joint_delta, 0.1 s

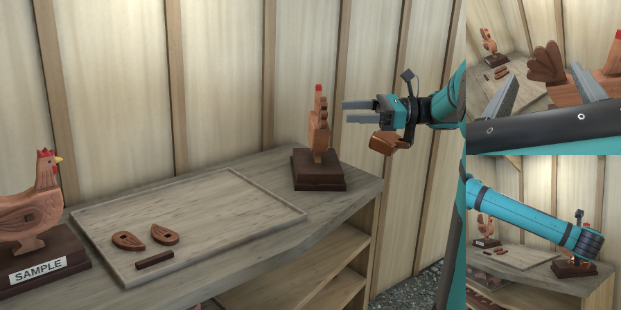R joints 31 -6 120 84 101 62, 566 -47 205, 32 95 -2, 94 -32 7, 73. Camera -454 515 565, 89 -24 -38, -26 -96 -1

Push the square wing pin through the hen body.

R505496502498499490500
